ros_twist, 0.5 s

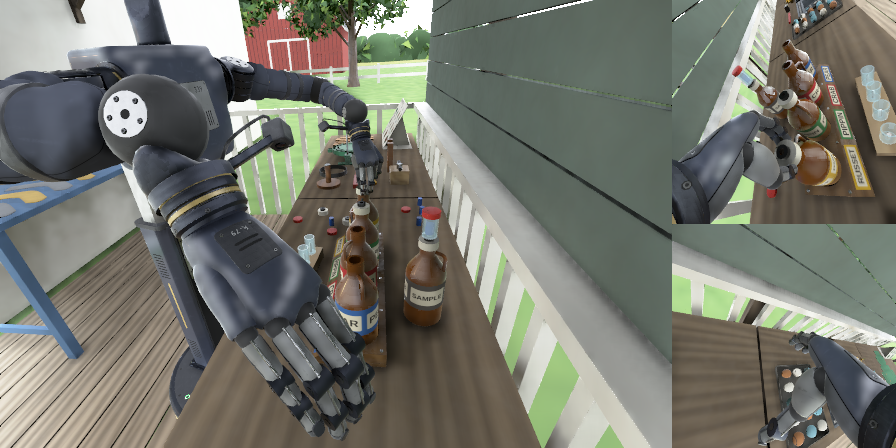R 631 -441 347, 0 0 -100, 95 -30 0, 96, tips 15 -26 115, 21 120 115, 4 120 116, -13 121 113, -28 116 93. L 473 212 232, 0 0 -100, -61 79 1, 34, tips 14 -23 124, 25 -71 125, 7 -72 125, -9 -41 58, -21 -40 52. Base. Camera 753 -597 583, -37 80 -48, 92 39 -6

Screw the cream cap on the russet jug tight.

right_twist: {linear: {x: 0.000, y: 0.000, z: 0.000}, angular: {x: 0.00, y: 0.00, z: 0.00}}
right_gripper: {position: 0.096}
right_thumb: {thumb_x: 0.000, thumb_y: 0.000, thumb_z: 0.000}
right_index: {index_x: 0.000, index_y: 0.000, index_z: 0.000}
right_middle: {middle_x: 0.000, middle_y: 0.000, middle_z: 0.000}
right_ring: {ring_x: 0.000, ring_y: 0.000, ring_z: 0.000}
right_little: {little_x: 0.000, little_y: 0.000, little_z: 0.000}
left_twist: {linear: {x: 0.002, y: 0.001, z: -0.001}, angular: {x: 0.00, y: 0.00, z: -1.70}}
left_gripper: {position: 0.019}
left_thumb: {thumb_x: 0.000, thumb_y: -0.002, thumb_z: -0.002}
left_index: {index_x: 0.000, index_y: 0.000, index_z: 0.000}
left_middle: {middle_x: 0.000, middle_y: 0.000, middle_z: 0.000}
left_ring: {ring_x: -0.002, ring_y: -0.003, ring_z: -0.003}
left_little: {little_x: -0.001, little_y: -0.003, little_z: -0.003}
cmd_vel: {linear: {x: 0.000, y: 0.000}, angular: {z: 0.000}}
